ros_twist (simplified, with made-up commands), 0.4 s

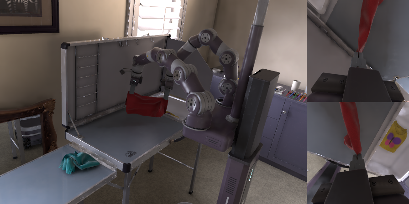R 439 -151 961, 7 1 -100, 56 -83 3, 2. L 621 -24 976, 22 -8 -97, -55 81 -19, 2. Base. Camera -379 1268 1580, 50 -78 -37, -81 -57 11

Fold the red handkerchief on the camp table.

right_twist: {linear: {x: -0.002, y: 0.004, z: -0.022}, angular: {x: 0.00, y: 0.02, z: 0.00}}
right_gripper: {position: 0.003}
left_twist: {linear: {x: -0.002, y: 0.006, z: -0.018}, angular: {x: 0.00, y: 0.00, z: 0.00}}
left_gripper: {position: 0.002}
cmd_vel: {linear: {x: 0.000, y: 0.000}, angular: {z: 0.000}}
